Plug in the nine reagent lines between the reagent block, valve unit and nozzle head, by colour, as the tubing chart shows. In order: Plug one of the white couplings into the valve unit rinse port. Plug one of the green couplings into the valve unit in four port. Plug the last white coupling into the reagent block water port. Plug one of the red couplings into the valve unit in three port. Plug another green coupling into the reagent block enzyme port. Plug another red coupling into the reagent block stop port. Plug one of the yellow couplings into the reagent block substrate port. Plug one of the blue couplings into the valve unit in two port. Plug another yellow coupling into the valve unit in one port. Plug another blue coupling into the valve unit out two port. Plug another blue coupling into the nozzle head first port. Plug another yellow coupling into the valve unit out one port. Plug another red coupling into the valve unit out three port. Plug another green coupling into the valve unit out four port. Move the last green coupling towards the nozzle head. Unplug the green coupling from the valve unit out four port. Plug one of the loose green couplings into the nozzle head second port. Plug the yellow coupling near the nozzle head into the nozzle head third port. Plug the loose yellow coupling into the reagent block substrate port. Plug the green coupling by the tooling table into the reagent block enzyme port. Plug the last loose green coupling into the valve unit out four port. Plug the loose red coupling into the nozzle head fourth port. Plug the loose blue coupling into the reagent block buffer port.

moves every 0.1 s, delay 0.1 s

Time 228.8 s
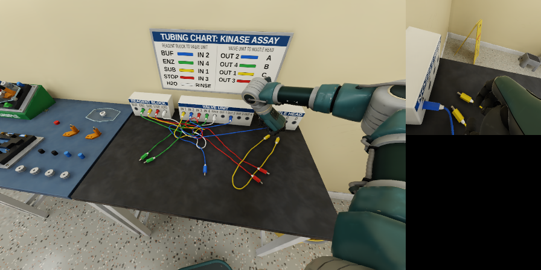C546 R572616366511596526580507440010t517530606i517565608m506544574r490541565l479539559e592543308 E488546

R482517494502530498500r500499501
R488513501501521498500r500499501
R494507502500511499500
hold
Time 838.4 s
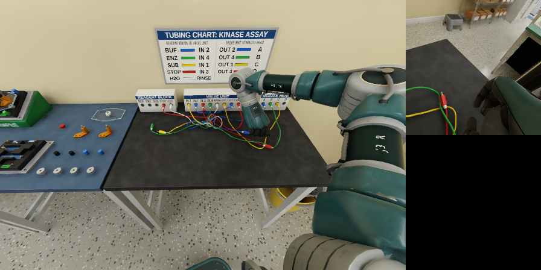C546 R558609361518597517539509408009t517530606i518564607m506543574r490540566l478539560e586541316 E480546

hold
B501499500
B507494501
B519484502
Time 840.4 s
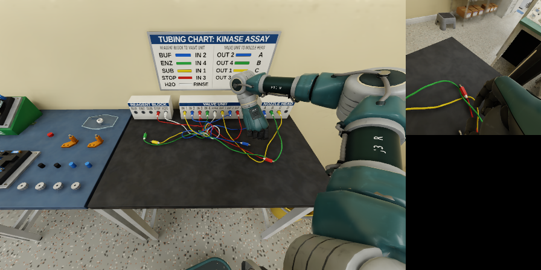C546 R559613357525596512517508402009t517530606i518564607m506543574r490540566l478539560e587543316 E480546

R501523478499537497500
R501524480499535497500
R501520484499527498500
R500514488499519499500e505505497
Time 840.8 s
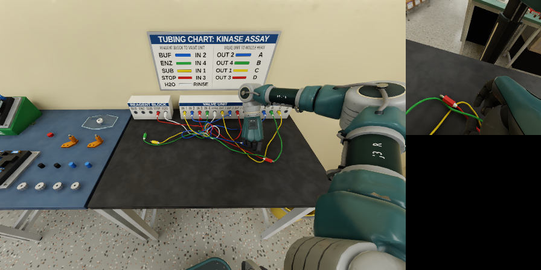C546 R559623349531595497469507405009t517530606i518564607m506543574r490540566l478539560e591548314 E480546

R500507493500510500500
R499501497500503500500
hold
hold
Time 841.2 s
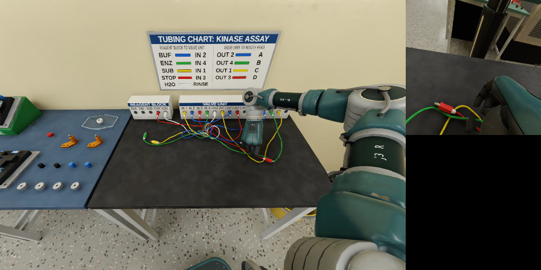C546 R559624347531595493461506408009t517530606i518564607m506543574r490540566l478539560e592548313 E480546

R512503493503499499500
R523507487505499499500
R526513485505499499500
R519517489505499499500
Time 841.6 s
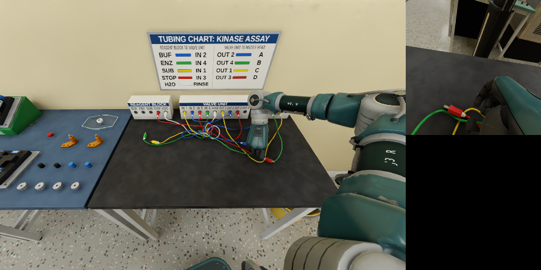C546 R567628344532595499462512408009t517530606i518564607m506543574r490540566l478539560e598550307 E480546

R509517494
R502514497
R498508495e500507501
R497502492e503508498
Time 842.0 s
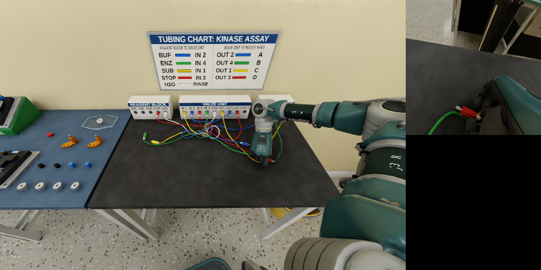C546 R569634342533594501463514408009t517530606i518564607m506543574r490540566l478539560e600552306 E480546

R498501494498500501500
R499503498496500501500
R499505500496500502500
R499505500496500502500
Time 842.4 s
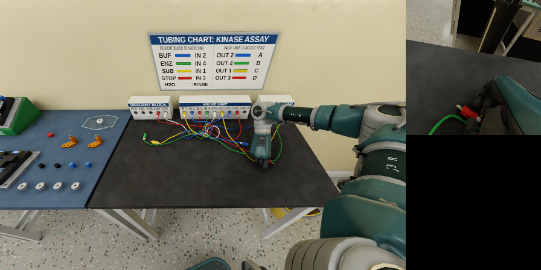C546 R569636341532595497463509408009t517529606i518564607m506543574r490540566l478539560e599554307 E480546

R500503499
hold
R500502498
hold
Ri500498501
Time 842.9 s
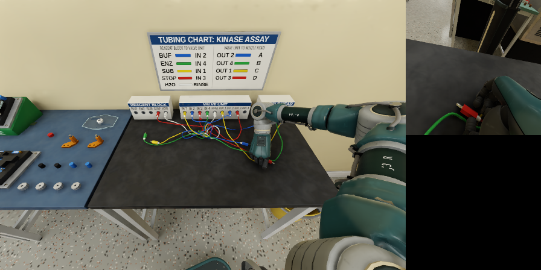C546 R569636341531595495462507408009t518530606i518564607m506543574r490540566l478539560e599554308 E480546

Ri500496501
Ri500496501
R500503499i501495500
Ri501495500
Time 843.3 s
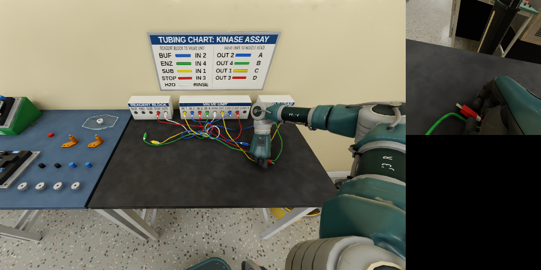C546 R569636341531595495462507408007t518530606i518560608m506543574r490540566l478539560e598554308 E480546

Ri500495500
Ri500496501
Rt499503500i500498499l501500499
Rt500512496i502490494m500500498r500500498l501501498
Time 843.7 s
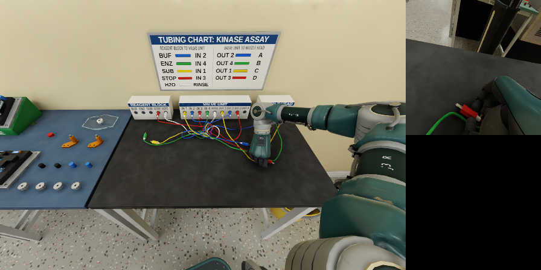C546 R569636342531595495462507408004t518530606i519555608m506543574r490540566l479539560e598554308 E480546

Rt501519491i503484488m500500497r500500497l501500497
Rt501521489i504481487m500500497r500500497
Rt501520489m500500497r500500497l501500497
Ri504480487m500500497r500500497
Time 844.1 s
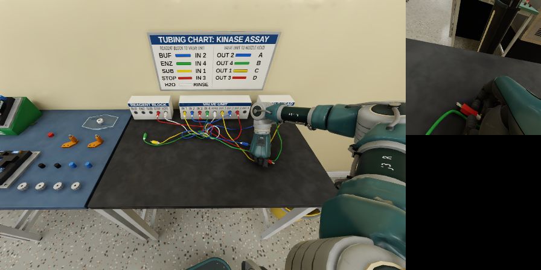C546 R569636342531595495462507408001t519533606i519556607m506544571r490540563l479539557e598554308 E480546

Rt501520488m500500497r500500497l500500498
Rm500500497r500500497l500500498
hold
Rt502521488i505479486m500500497r500501497l500501498
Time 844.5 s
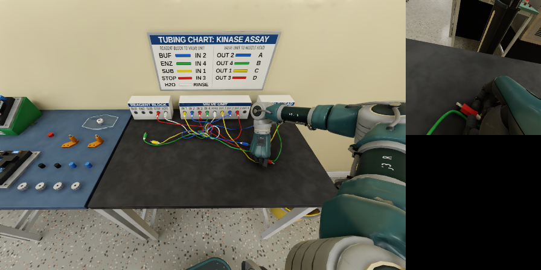C546 R569636342530595495462507408001t519534606i519556608m507544567r490540559l479539554e598554308 E480546

hold
Rm500500497l500501498
hold
Rt502521487m500501498r500501499l500501499
hold
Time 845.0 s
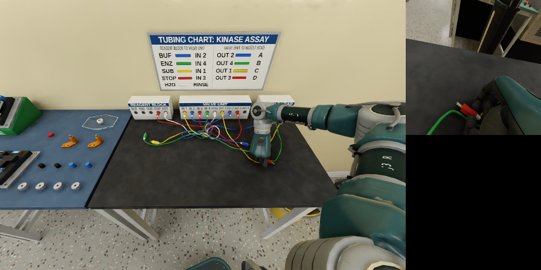C546 R569636342530595495462507408001t519534606i519556608m507544563r490541557l478541551e598554308 E480546

R501499497
R501494497t501521487r499502499
R500489498
R499486499t502520487i505480486
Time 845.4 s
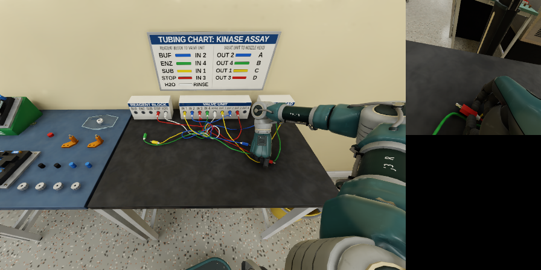C546 R569634341530595495462507408001t518534607i519555609m507545563r490543556l478541551e599554307 E480546

R499490499t501516491i504484490m500501499r500501499l500501499
Rt500511494i502488493
hold
Ri502488493
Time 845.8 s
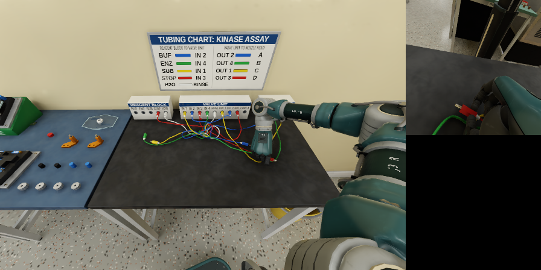C546 R569631341531595495462507408002t518533607i522555609m507546562r490544555l478542550e600553306 E480546

Rm500500501
hold
hold
R500499497
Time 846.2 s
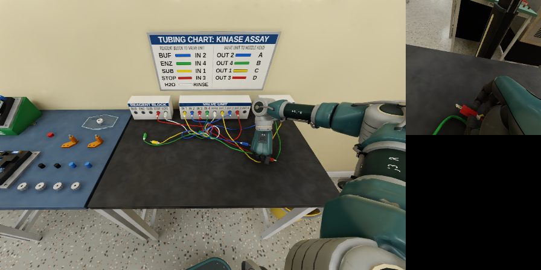C546 R569631341531595495462507408002t517534607i518555609m507546563r490544555l478542550e600553306 E480546

R502499495
R503499494
R503499494
R503499494
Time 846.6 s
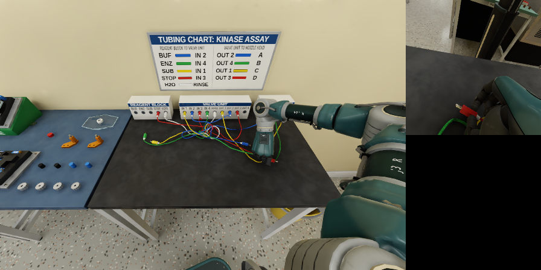C546 R570631340531595495462507408002t517534607i518555609m507546563r490544555l478542550e601553305 E480546

R503499494
R503500494
R503500494
R503499494
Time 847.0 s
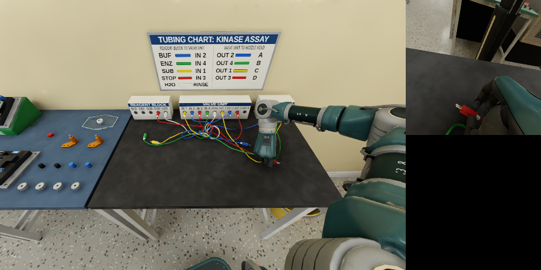C546 R572631338531595495462507408002t517534607i518555609m507546563r490544555l478542550e603554303 E480546

R503499494
R503499494t503511494r500500501l501500501
R503500494
R503499494
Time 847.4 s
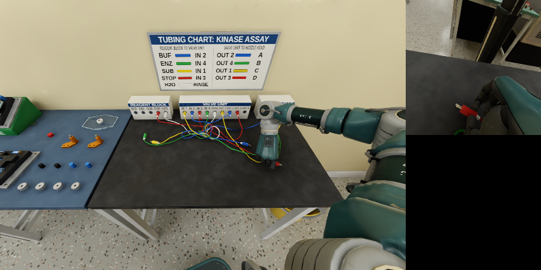C546 R573631336531595495462507408002t518533607i518555609m507546563r490543556l478542551e605554301 E480546

R503499494
R503499494
R504500494
R504500494
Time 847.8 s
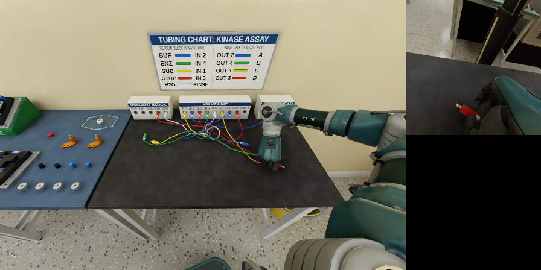C546 R575631334531595495462507408002t518533607i518555609m507546563r490543556l478542551e606554299 E480546

R503499494
R502499494
R503499495
R503499495
